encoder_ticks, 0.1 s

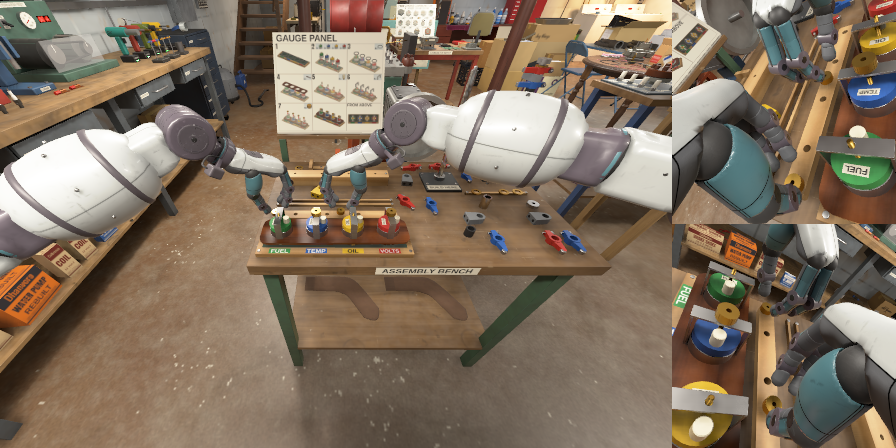R joints 123 41 -89 99 97 -50 -15, 771 -15 57, 2 5 -100, 35 94 6, 25, tips 21 35 153, 33 80 154, 9 81 154. L joints 98 52 -57 107 77 -64 -2, 765 161 54, 4 -4 -100, -64 77 -6, 25, tips 21 -35 153, 34 -81 155, 9 -81 154. Torso joints 276. Base. Head 0 43. Camera 262 0 450, 73 0 -68, 0 -100 0
3443,2515,1039,3176,3151,1478,1874,25,21,35,153,33,80,154,9,81,154,3160,2641,1404,3268,2929,1318,2025,25,21,-35,153,34,-81,155,9,-81,154,276,0,0,2048,2049,2537

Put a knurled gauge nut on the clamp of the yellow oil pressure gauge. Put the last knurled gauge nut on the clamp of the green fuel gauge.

3428,2514,1039,3172,3146,1485,1863,25,22,35,153,33,80,154,9,80,154,3147,2644,1402,3270,2919,1329,2027,25,22,-36,153,33,-80,155,9,-80,155,276,0,0,2048,2049,2537
